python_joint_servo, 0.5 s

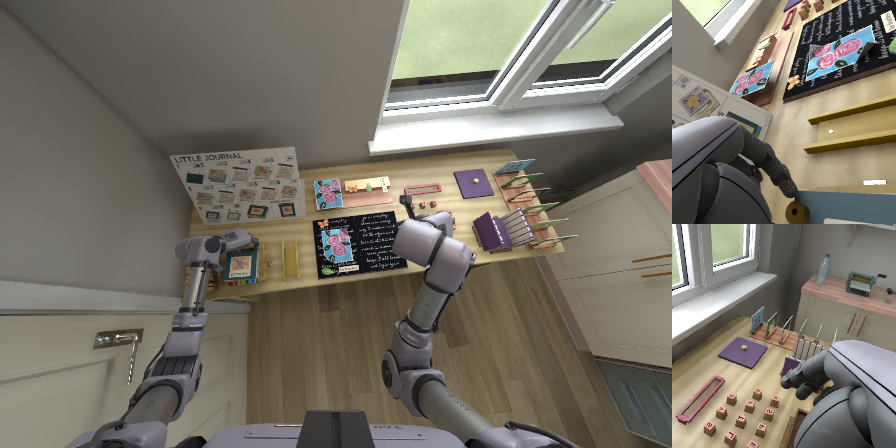R joints 4 -11 138 138 102 -118, 455 -232 1152, 42 8 -90, 18 -98 0, 96, tips 15 -12 123, 26 105 124, 5 106 125, -16 106 122, -40 102 103. L joints 1 22 89 52 -67 -55, 444 334 887, 0 0 -100, -66 75 0, 17, tips 15 -24 124, 22 -68 126, 5 -44 68, -11 -40 62, -27 -39 55. Torso joints 715. Base. Camera 216 0 1722, 37 0 -93, 1 -100 0
right.servo_j([0.061, -0.184, 2.401, 2.406, 1.773, -2.059])
right.gripper.move(0.096)
right.move_thumb(0.015, -0.012, 0.123)
right.move_index(0.026, 0.105, 0.124)
right.move_middle(0.005, 0.106, 0.125)
right.move_ring(-0.016, 0.106, 0.122)
right.move_little(-0.040, 0.102, 0.103)
left.servo_j([0.023, 0.391, 1.549, 0.909, -1.169, -0.966])
left.gripper.move(0.017)
left.move_thumb(0.015, -0.024, 0.124)
left.move_index(0.022, -0.068, 0.126)
left.move_middle(0.005, -0.044, 0.068)
left.move_ring(-0.011, -0.040, 0.062)
left.move_little(-0.027, -0.039, 0.055)
torso.move(0.715)
base.move(0.000, 0.000, 0.000)

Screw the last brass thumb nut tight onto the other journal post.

right.servo_j([0.061, -0.185, 2.401, 2.406, 1.773, -2.060])
left.servo_j([0.219, 0.348, 1.261, 0.920, -1.177, -1.140])
left.gripper.move(0.016)
left.move_index(0.022, -0.067, 0.126)
left.move_middle(0.005, -0.044, 0.074)
left.move_ring(-0.011, -0.040, 0.066)
left.move_little(-0.027, -0.038, 0.060)
